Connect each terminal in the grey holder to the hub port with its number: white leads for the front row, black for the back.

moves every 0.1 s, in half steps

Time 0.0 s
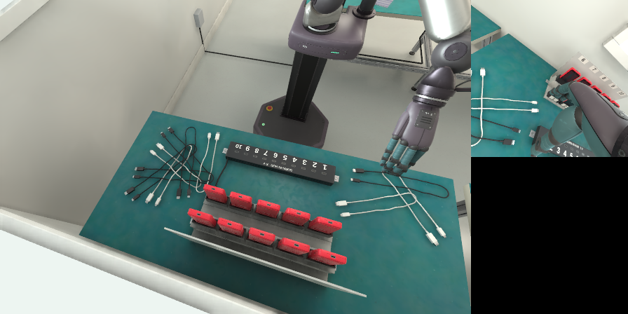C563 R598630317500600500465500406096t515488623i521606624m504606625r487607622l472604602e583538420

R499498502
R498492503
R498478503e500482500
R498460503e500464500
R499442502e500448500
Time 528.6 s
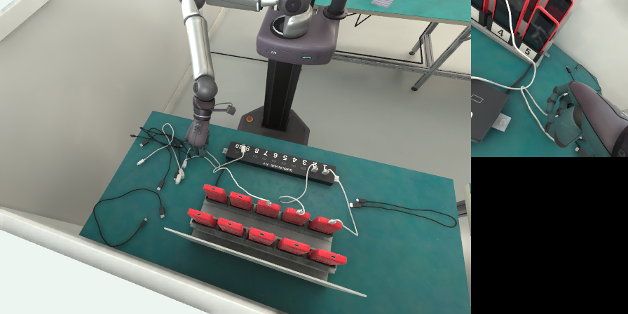C563 R459680349499600491464491407000t515542605i522552607m506543573r490540565l479539559e455600462

R503428500t501489502i498511501m499500500r500501500
R503428500t500484502i498517501m500500501r500500501l500500501
R503450500t501486501i498515500
Rt501491501i498508500
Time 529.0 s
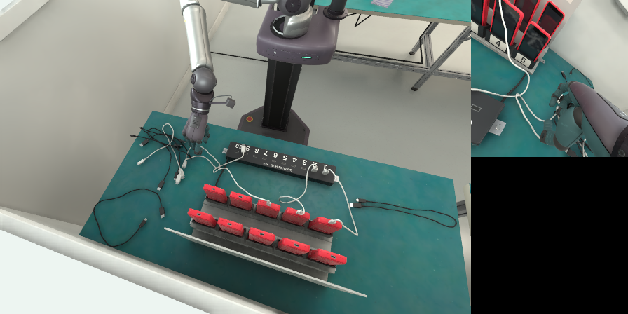C563 R459671349499600491464491407015t516526607i519569608m506543574r490540566l478539560e455592463

Rt501496499
R502496501
Ri499500500
Rt501501500i498499500
Rt501499504i498503506m500500505
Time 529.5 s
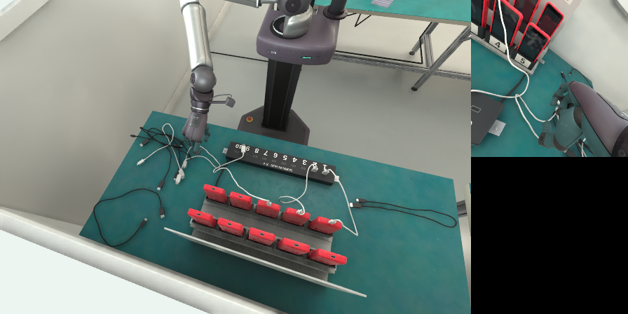C563 R459671349499600491464491407018t516524606i517570608m506543574r490540566l478539560e455591463

Rt501489513i500514515m499502521
Rt502476517i503527516m498523542
Rt501469512i505528509m500555544
Rt500475503i506519501m501553527
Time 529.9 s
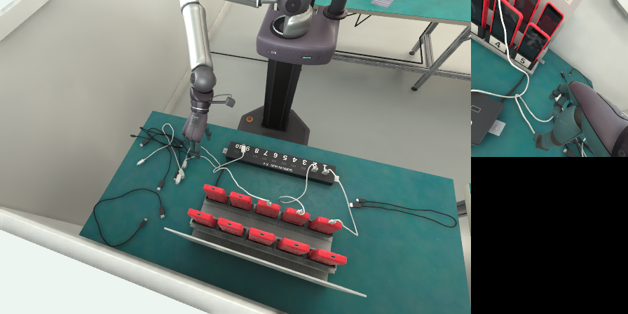C563 R459671349499600491464491407066t518501624i519598626m504566618r490540566l478539560e455591463

Rt497487499i505508499m502536508
Rm501517500
Rm500508499
R496500502502500501500t499505501i500494500m500495499
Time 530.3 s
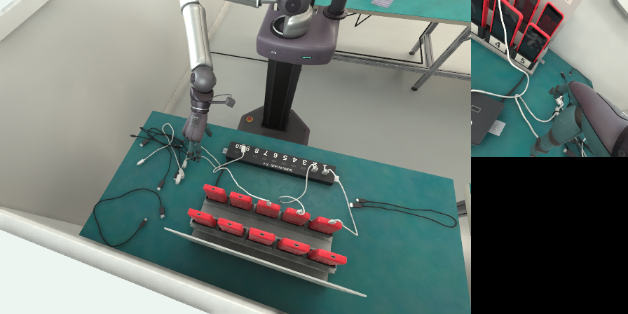C563 R459671349499600491464491407096t516488623i524605625m506605626r490540566l478539560e455591463

R467502508504502501500t499514502i500488501m500489500
R432504515507506500500t499515501i500487500m500488500
R403506520508510499500t500512500i500488500m500488500e503470500
R389506523508510499500t500509500i500488500m500488500e502476497
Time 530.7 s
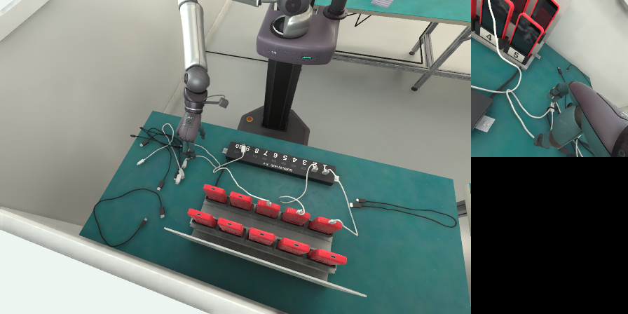C563 R451672351499600494462494408072t515504625i524590625m506591625r490540566l478539560e455588462

R385508525511510498500t500511500i500488500m500488500e502480491
R389508523511510498500t500512500i500488500m500488500e500488490
R418504517t500509500i500488500m500488500
Rt500509500i500495500m500493500
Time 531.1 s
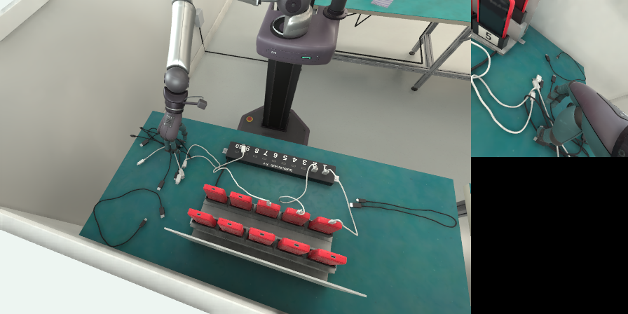C563 R435673354500600500457500410043t515516625i524574625m506576625r490540566l478539560e455586461

Rt500508500i500495500m500495500
Rt500508500i500495500m500495500
Rm500495500
Rt500502499i500498499m500498499
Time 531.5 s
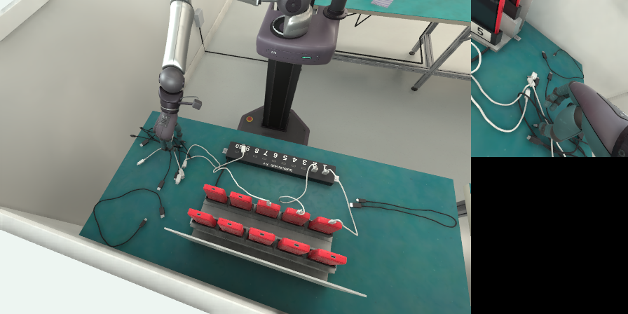C563 R432673355500600500456500410028t515525625i524568625m506569626r490540566l478539560e455586461

Rt501508498i500496499m500496499r500500499l500500499
R502498501t500504499i500498500m500498500r500501500
Rt501508498i499496499m500496499r500501498l501500498
Rt501511497i499495499m500495498r500500497l501500497
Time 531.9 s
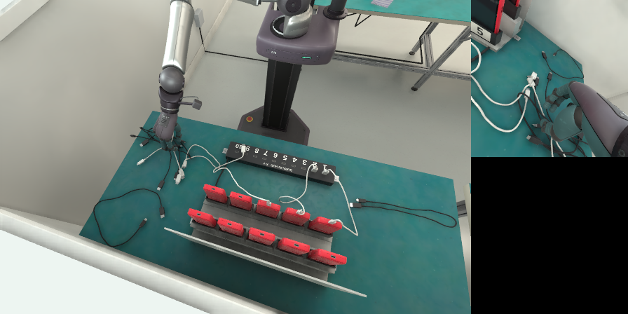C563 R432673355500600500456500410018t515531623i523564625m506565625r490541565l478539559e455586461

Rt500496501i500502500m500501500r500500501l500500501
Rt499492502i501504501l500500502
Rr500500502l500500502
Rr500500501
